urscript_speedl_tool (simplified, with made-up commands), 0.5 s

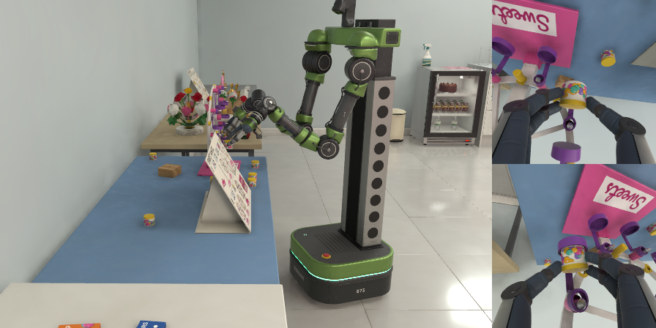R -104 545 2379, -64 72 -27, 33 -6 -94, 31, tips 0 -24 145, 12 24 146, -12 24 147. L -72 532 2109, -74 67 2, 0 4 -100, 31, tips 0 24 145, 12 -24 146, -12 -25 146. Base. Camera 706, 0 29 96, 100 0 0

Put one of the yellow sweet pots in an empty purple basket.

right: speedl(in_tool([0.003, 0.000, 0.002, 0.00, 0.00, 0.00]), a=5)
right: rq_move(221)
right: set_thumb([0.000, 0.000, 0.000])
right: set_index([0.000, 0.000, 0.000])
right: set_middle([0.000, 0.000, 0.000])
left: speedl(in_tool([0.000, 0.000, 0.000, 0.00, 0.00, 0.00]), a=5)
left: rq_move(222)
left: set_thumb([0.000, 0.000, 0.000])
left: set_index([0.000, 0.000, 0.000])
left: set_middle([0.000, 0.000, 0.000])
set_base([0.000, 0.000, 0.000])
